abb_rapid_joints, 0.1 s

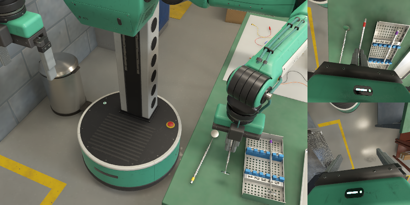R joints 98 -5 -65 64 86 -115 70, 599 115 284, 0 0 -100, 0 100 0, 110. L joints 18 94 -24 110 92 -84 23, 437 553 48, -1 0 -100, -8 100 0, 5. Torso joints 565. Camera 952 558 674, -65 -28 -70, -40 92 0
T_ROB_R: MoveAbsJ [97.8,-5.2,-64.8,64.1,86.2,-115.3,70.1], vmax, fine, tool0;
T_ROB_R: g_MoveTo 110.0;
T_ROB_L: MoveAbsJ [18.4,94.0,-23.8,110.3,91.5,-84.2,23.2], vmax, fine, tool0;
T_ROB_L: g_MoveTo 4.7;
Set_torso [565.3];

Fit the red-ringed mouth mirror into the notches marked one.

T_ROB_R: MoveAbsJ [97.8,-5.2,-64.8,63.9,86.2,-115.3,70.1], vmax, fine, tool0;
T_ROB_L: MoveAbsJ [18.7,96.9,-25.1,106.0,94.2,-82.3,19.5], vmax, fine, tool0;
T_ROB_L: g_MoveTo 0.0;
